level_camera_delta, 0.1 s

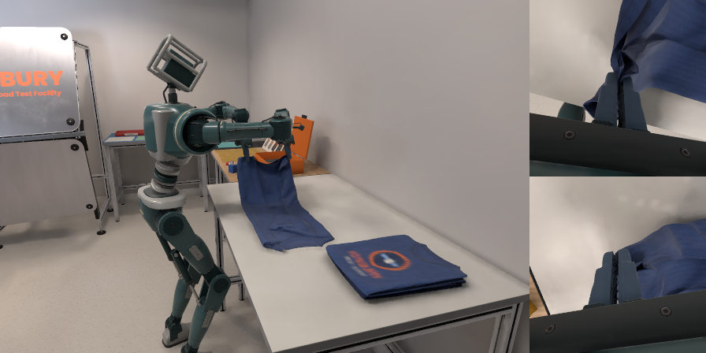R 116 376 1632, 18 97 17, 30 11 -95, 4. L -87 374 1575, 11 99 11, 33 7 -94, 4. Base. Camera 581, 0 28 96, 100 1 0

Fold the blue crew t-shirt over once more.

R498516514502500500496 L496517512504502501496 B500500500
